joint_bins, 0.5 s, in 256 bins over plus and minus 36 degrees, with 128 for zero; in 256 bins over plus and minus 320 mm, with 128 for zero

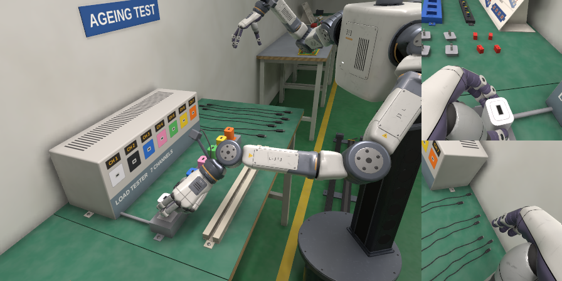R joints -27 67 69 123 83 -97 12, 356 -484 344, 0 0 -100, 100 0 0, 96, tips 15 -12 123, 21 106 124, 4 106 125, -13 107 122, -28 104 102. L joints 44 23 -41 67 2 -51 111, 785 234 84, 61 -40 -69, -55 -84 0, 34, tips 15 -22 124, 23 -70 126, 5 -71 125, -10 -42 56, -22 -42 51. Torso joints 721. Base. Camera 725 856 608, -10 -87 -49, -99 16 -7

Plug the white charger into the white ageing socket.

128 129 127 128 128 128 128 255 128 128 128 128 128 128 128 128 128 128 128 128 128 128 128 127 127 128 125 126 131 129 51 127 128 128 128 128 128 128 128 128 128 128 128 128 128 128 128 128 128 128
